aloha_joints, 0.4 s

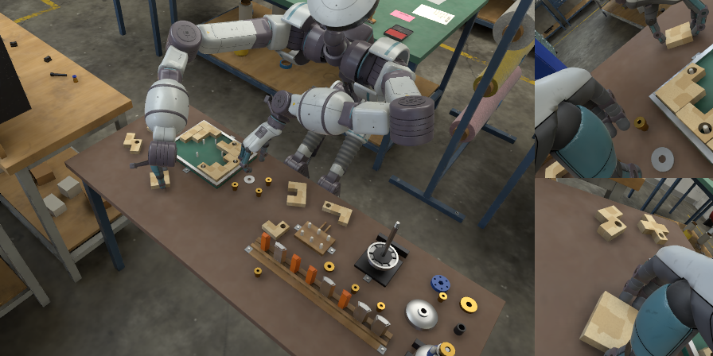R joints 132 26 -121 73 -80 104 -12, 810 -254 28, 0 0 -100, -60 -80 -1, 65, tips 21 15 153, 30 100 155, 6 101 155. L joints 147 34 -117 135 55 -69 101, 581 3 115, 0 0 -100, -99 17 0, 49, tips 21 -23 153, 30 -92 155, 5 -92 155. Torso joints 350. Base. Camera 1453 704 1243, -55 -40 -73, -64 77 6
[2.564, 0.595, -2.047, 2.358, 0.966, -1.204, 1.759, 0.41, 0.021, -0.023, 0.153, 0.030, -0.092, 0.155, 0.005, -0.092, 0.155, 2.311, 0.455, -2.111, 1.273, -1.403, 1.807, -0.205, 0.54, 0.021, 0.015, 0.153, 0.030, 0.100, 0.155, 0.006, 0.101, 0.155, 0.350, 0.000, 0.000, 0.000]

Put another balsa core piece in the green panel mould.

[2.564, 0.595, -2.047, 2.359, 0.966, -1.204, 1.760, 0.41, 0.021, -0.023, 0.153, 0.030, -0.092, 0.155, 0.005, -0.092, 0.155, 2.330, 0.462, -2.105, 1.286, -1.397, 1.823, -0.204, 0.41, 0.023, 0.032, 0.151, 0.030, 0.089, 0.153, 0.006, 0.094, 0.154, 0.350, 0.000, 0.000, 0.000]
